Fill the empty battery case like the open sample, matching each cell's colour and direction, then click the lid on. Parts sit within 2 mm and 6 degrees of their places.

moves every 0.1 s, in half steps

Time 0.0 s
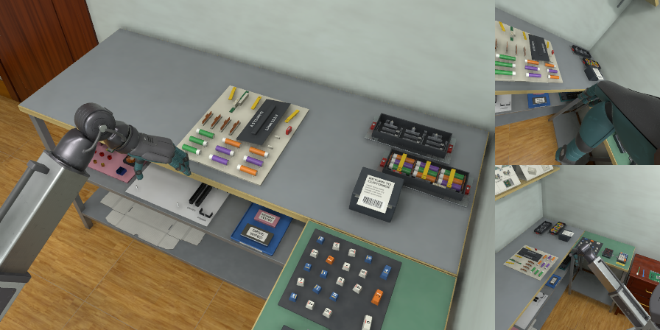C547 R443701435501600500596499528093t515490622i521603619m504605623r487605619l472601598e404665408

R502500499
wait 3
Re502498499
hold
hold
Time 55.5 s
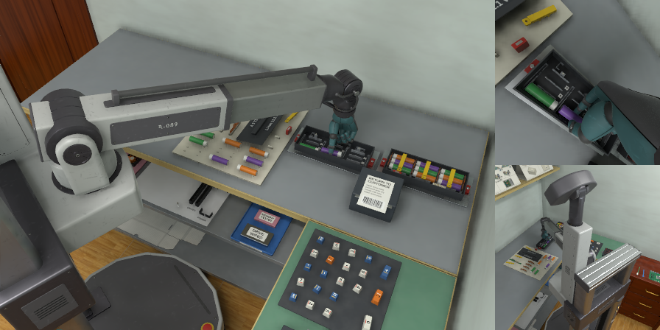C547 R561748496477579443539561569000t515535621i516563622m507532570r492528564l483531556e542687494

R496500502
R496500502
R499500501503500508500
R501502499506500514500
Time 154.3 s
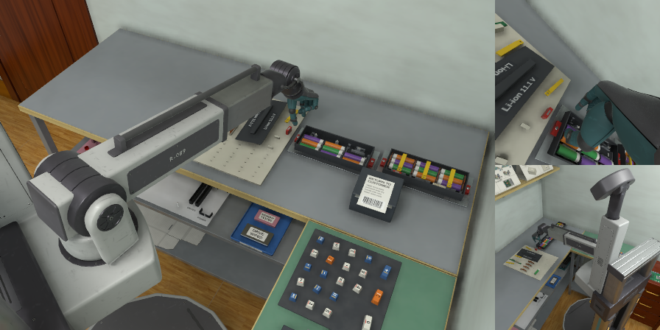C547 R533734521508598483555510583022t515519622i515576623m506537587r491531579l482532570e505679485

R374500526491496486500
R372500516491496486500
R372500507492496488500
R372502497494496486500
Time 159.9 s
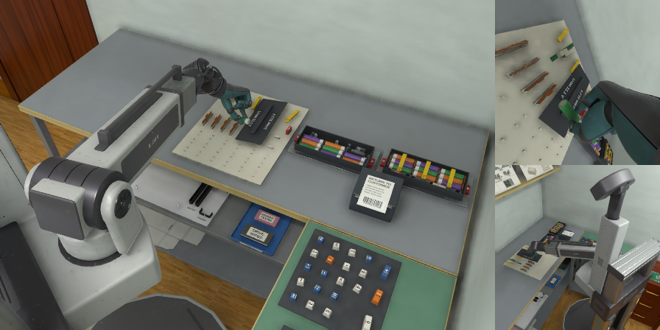C547 R490734520538585463550514585000t515536622i516563622m507532571r492528565l483531557e453681490

R628502503497500500500
R626502496497502500500
R626500490494500500500
R625500484494500500500
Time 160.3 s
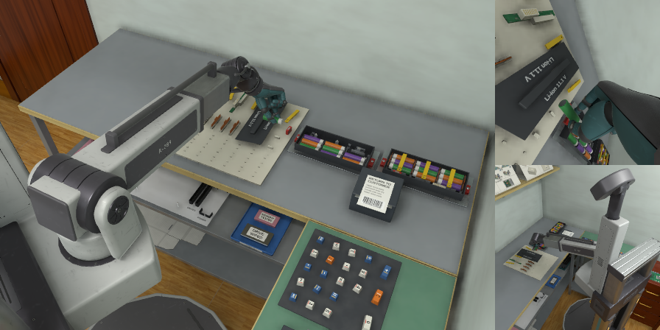C547 R520734519537584460551518584000t515536622i516563622m507533570r492529565l483531557e476681493

R624502477
R623502475496500499500
R620500469496500499500
R620500463
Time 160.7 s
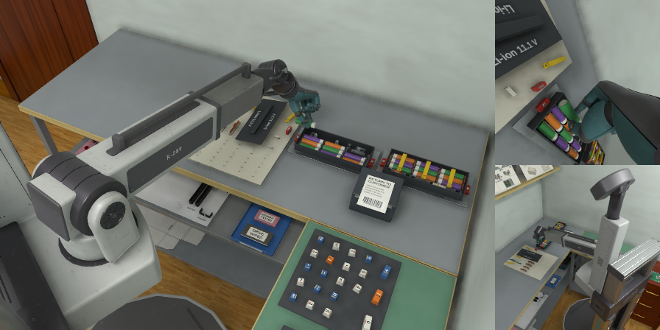C547 R546734513537582457551521583000t515536622i516563622m507533570r492529565l483531557e498682491

R618502456497500500500
R617504452496500499500t502515494i501488497r500500498
R611512450496500499500
R604520449496500499500
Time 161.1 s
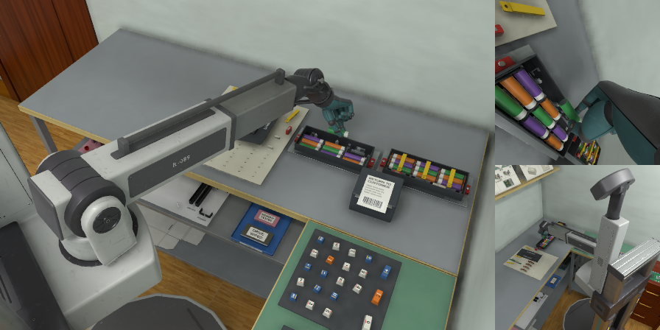C547 R570736503537581455551523583000t515536622i515564622m507533570r492529564l483531557e520683485

R587524455497500500500
R570526461t502513495i502486497
R547520472
R530514482499500499500
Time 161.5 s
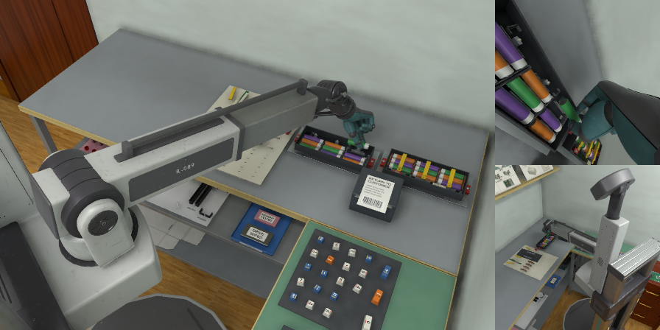C547 R583740496536581454551524582000t516536622i516563622m507533570r492529564l483531557e534687480

R514508491
R506504497
hold
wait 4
R499500499
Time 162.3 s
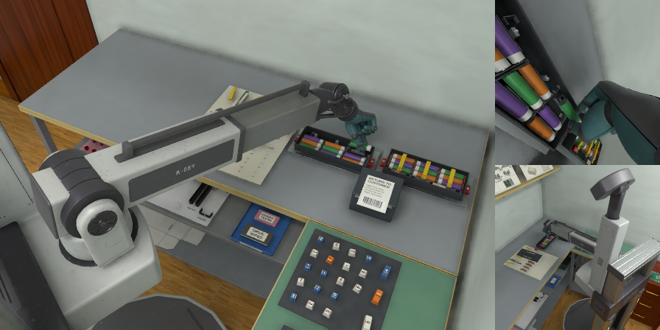C547 R584741495537580453551524582000t516536622i516563622m507533570r492529564l483531557e535688479

hold
hold
hold
R500512500499498501500
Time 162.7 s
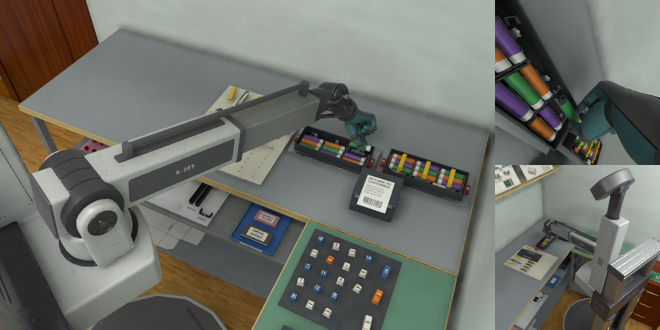C547 R584741495537580453551525582000t516536622i516563622m507533570r492529564l483531557e535688479

R497524500497496500500
R497528500496494499500
R497524500
R499516501499498501500
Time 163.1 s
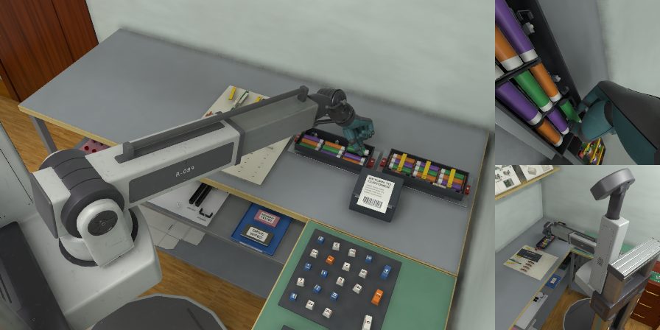C547 R583747495538579452549526583000t516536622i516563622m507533570r492529564l483531557e534693479

R497506503
R496502502
R496500502501500501500
R497500500505500510500t500514495
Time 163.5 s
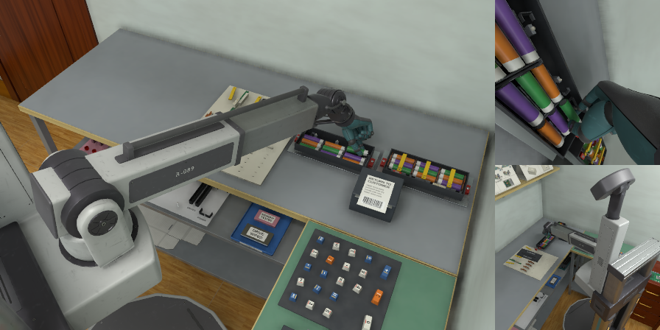C547 R582747496538580453548527583000t516536622i516563622m507533570r492529564l483531557e534693480

R500500500508500518500
R500500500508500515500
hold
hold
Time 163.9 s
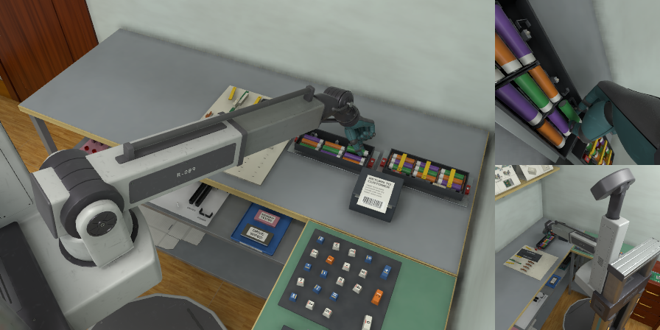C547 R583747496531584456547527584000t514536622i516563622m507533570r492529564l483531557e538691478

R494500503
R493500505
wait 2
R494502503t501507498i501494499r500500499
Rt500501500i500501500r500500499
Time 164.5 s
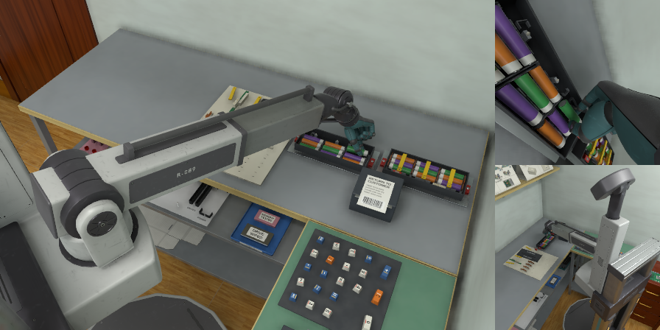C547 R582747496531584456547527584000t514535622i516563622m507533570r492529564l483531557e538691478

Rt500499500r499500500
Rr499500500
Rt500499500i500501500r500500499
Rt501498500r500500499
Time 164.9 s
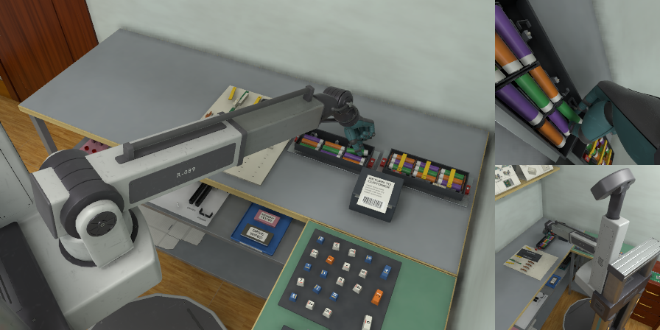C547 R582747495531584456547527584000t514534622i515565623m507533570r492528565l483531557e538691478

Rt501497500i500502500
Ri500503500
R495500506
R495496506t500498500
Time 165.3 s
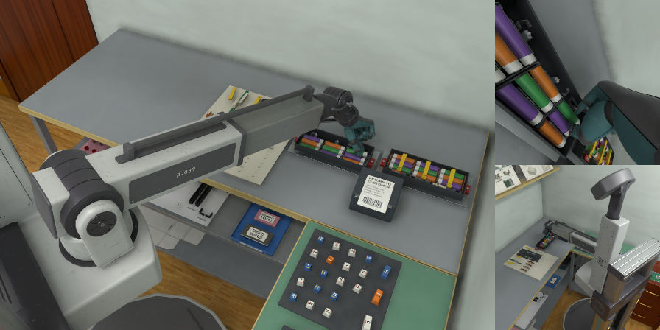C547 R582747495531584456547527584002t514532622i515566623m507533570r492528565l483531557e538691478

R496488504501500501500t500499500i500503500
R500474503506502503500t500501500
R510468498512506505500t500501500
R524470492519512509500t500499500i500499500m500500503r500500503l500500502
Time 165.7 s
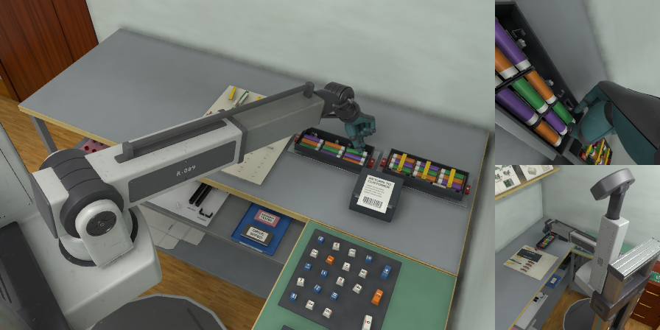C547 R582743496529586458548525584004t515531622i515568623m507533570r492528565l483531557e538687477

R531474490525518512500i500498500m500500506r500500505l500500506
R534474490526518513500i500497500m499502511r499502509l500501509
R529480492523516510500m499502507l500500505
R524486495519512506500m500501503r500500504l500500506
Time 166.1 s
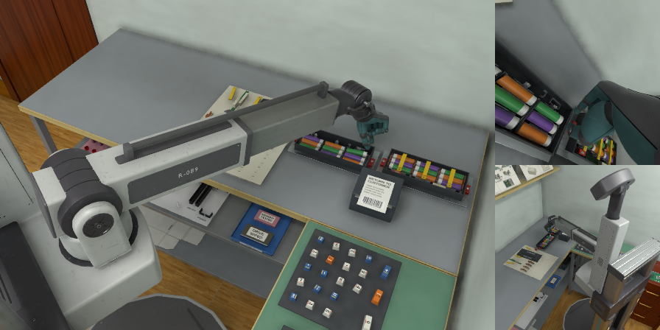C547 R588738495518594470556515582005t514530622i515566623m507534579r492529572l483531564e547682470

R514492497m500501503r500501503l500501506
R507496498504502501500m500501503r500501503
Rm500502506
Rr500501501
